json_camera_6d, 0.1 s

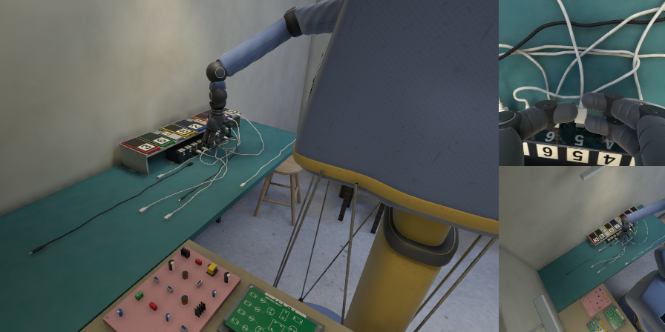R -169 -103 1361, -13 78 61, -54 46 -70, 6, tips 0 -17 158, 15 9 161, -15 14 160. Base. Camera 629, 5 -87 -49
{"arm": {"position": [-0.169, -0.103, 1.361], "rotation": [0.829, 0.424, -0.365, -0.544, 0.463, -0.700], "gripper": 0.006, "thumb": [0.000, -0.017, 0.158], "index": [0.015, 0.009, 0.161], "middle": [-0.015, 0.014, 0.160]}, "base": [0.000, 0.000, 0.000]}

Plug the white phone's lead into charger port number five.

{"arm": {"position": [-0.172, -0.103, 1.363], "rotation": [0.832, 0.417, -0.366, -0.540, 0.459, -0.706], "gripper": 0.000, "thumb": [0.000, -0.005, 0.151], "index": [0.015, -0.002, 0.155], "middle": [-0.015, 0.004, 0.155]}, "base": [0.000, 0.000, 0.000]}
